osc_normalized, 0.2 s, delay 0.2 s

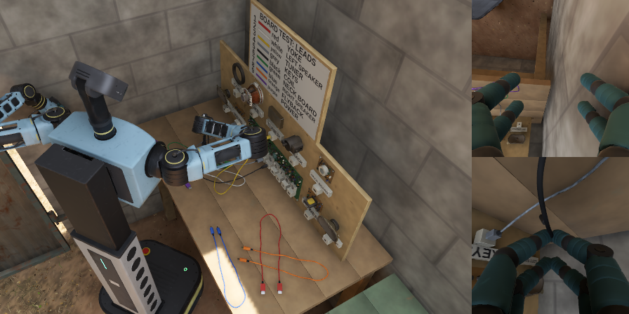R 531 -89 109, 65 25 -71, -37 93 0, 0, tips 19 -5 132, 19 8 132, -19 6 132, -19 -5 132. L 243 435 197, 42 -23 -88, 50 87 1, 65, tips 19 40 131, 19 -41 131, -19 -41 131, -19 42 131. Base. Camera -553 -729 1318, 60 28 -75, 42 -91 0

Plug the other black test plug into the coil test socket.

[-0.004, -0.033, -0.112, -0.010, 0.009, 0.006, 1.00, 0.000, 0.000, 0.000, 0.000, 0.000, 0.000, 0.000, 0.000, 0.000, 0.000, 0.000, 0.000, 0.000, 0.000, 0.000, 0.000, 0.000, 0.000, -0.17, 0.000, 0.000, 0.000, 0.000, 0.000, 0.000, 0.000, 0.000, 0.000, 0.000, 0.000, 0.000, 0.000, 0.000, 0.000]
